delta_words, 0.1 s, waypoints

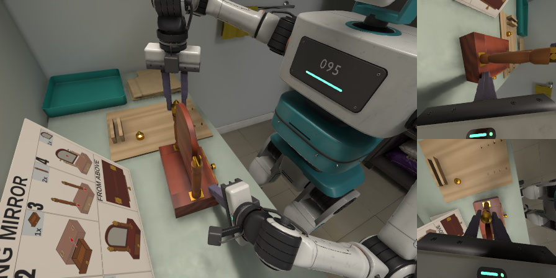R -76 332 476, -1 100 0, 100 1 -1, 31. L 43 488 292, -34 60 72, -25 -80 54, 0. Base. Camera 1367, 4 70 71, 100 -6 0

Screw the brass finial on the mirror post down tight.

R right 1 down 1 near 1 cw 22 tipright 1 close 6 L down 9 tipnear 1 ccw 1 tipright 1 B499500500
